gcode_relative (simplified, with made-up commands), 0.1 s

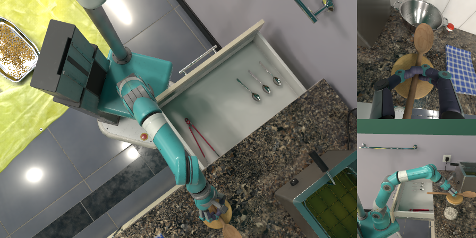R 465 -349 346, 57 -49 -65, -45 -86 25, 0, tips 0 -10 110, 10 -4 105, -10 9 111. Camera 309 -195 1302, -3 10 -99, 97 25 -1

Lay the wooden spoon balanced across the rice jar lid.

G91 G1 X0.1 Y-0.1 Z-1.1
